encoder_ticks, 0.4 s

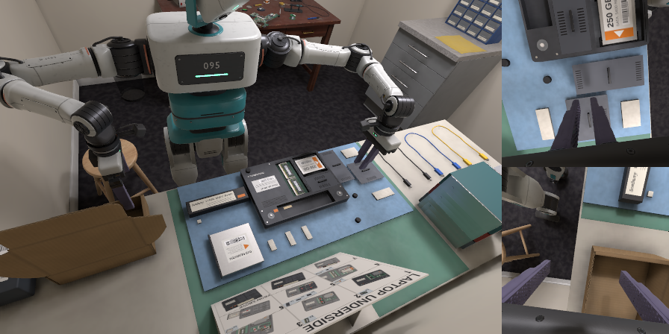R joints 103 73 -99 127 -85 90 -41, 350 -300 977, 0 0 -100, 100 9 0, 128. L joints 66 82 -63 95 -93 93 -72, 406 498 950, 0 -1 -100, -100 -9 0, 20. Torso joints 385. Base. Camera 850 -126 1631, -58 25 -77, 28 95 9
3216,2877,926,3498,1080,3078,1582,128,2798,2981,1327,3133,995,3106,1226,20,385,0,0,2048

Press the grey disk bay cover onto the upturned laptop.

3216,2877,926,3498,1080,3078,1582,128,2768,3003,1321,3034,994,3063,1107,20,385,0,0,2048
